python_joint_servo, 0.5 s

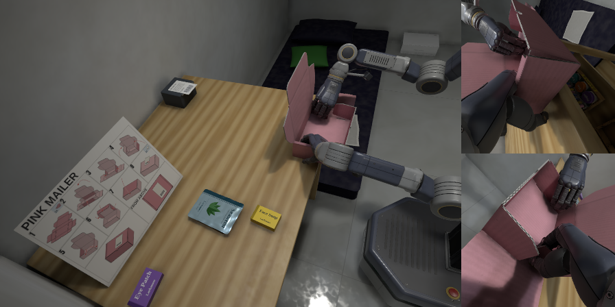R joints 19 36 -21 64 51 -84 -91, 560 -144 800, 25 3 -97, 4 100 4, 0, tips 20 43 122, 21 55 127, 5 52 124, -12 48 121, -27 47 109. L joints -2 24 2 75 41 -71 -105, 571 86 799, 55 -4 -83, 1 100 -4, 24, tips 15 -26 124, 21 -63 124, 4 -67 125, -12 -68 121, -27 -70 110. Torso joints 566. Base. Camera 474 750 1613, 34 -56 -76, -91 -38 -14
right.servo_j([0.332, 0.633, -0.369, 1.120, 0.895, -1.467, -1.592])
right.gripper.move(0.000)
right.move_thumb(0.020, 0.043, 0.122)
right.move_index(0.021, 0.055, 0.127)
right.move_middle(0.005, 0.052, 0.124)
right.move_ring(-0.012, 0.048, 0.121)
right.move_little(-0.027, 0.047, 0.109)
left.servo_j([-0.033, 0.418, 0.032, 1.317, 0.714, -1.246, -1.836])
left.gripper.move(0.024)
left.move_thumb(0.015, -0.026, 0.124)
left.move_index(0.021, -0.063, 0.124)
left.move_middle(0.004, -0.067, 0.125)
left.move_ring(-0.012, -0.068, 0.121)
left.move_little(-0.027, -0.070, 0.110)
torso.move(0.566)
base.move(0.000, 0.000, 0.000)

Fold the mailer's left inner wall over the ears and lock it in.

right.servo_j([0.334, 0.629, -0.373, 1.088, 0.875, -1.459, -1.600])
right.move_thumb(0.020, 0.074, 0.104)
right.move_index(0.019, 0.030, 0.115)
right.move_middle(0.005, 0.041, 0.120)
right.move_ring(-0.011, 0.045, 0.119)
right.move_little(-0.027, 0.048, 0.109)
left.servo_j([0.007, 0.458, 0.056, 1.243, 0.815, -1.337, -1.913])
left.gripper.move(0.035)
left.move_index(0.027, -0.086, 0.127)
left.move_little(-0.027, -0.071, 0.109)
torso.move(0.564)
